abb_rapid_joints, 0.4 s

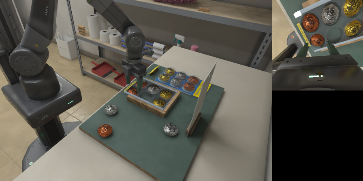R joints -49 35 101 0 44 -32, 382 275 76, 0 0 -100, 99 -14 0, 66. Torso joints 431. Base. Camera 798 -210 573, -49 60 -64, 76 65 3
MoveAbsJ [-49.3,34.6,101.4,-0.1,44.0,-32.4], vmax, fine, tool0;
g_MoveTo 66.1;
Set_torso [431.5];
Set_base [0.0,0.0,0.0];

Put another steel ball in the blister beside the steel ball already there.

MoveAbsJ [-42.2,28.8,107.6,-0.2,43.7,-39.5], vmax, fine, tool0;
g_MoveTo 69.1;
Set_base [0.1,0.1,0.0];
